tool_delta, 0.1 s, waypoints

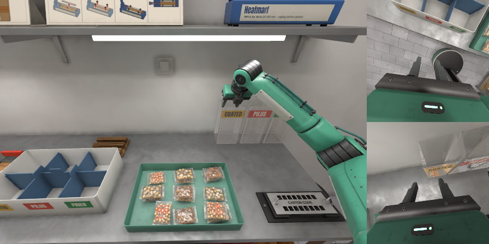R 221 328 625, 0 85 52, 100 0 1, 56. L -506 313 113, -2 99 14, 99 0 17, 36. Base. Head -9 34. Camera 1438, 0 57 82, 100 0 0

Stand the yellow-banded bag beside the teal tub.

R541494546500500500500 L500500500501501499500 B500500500 E503500
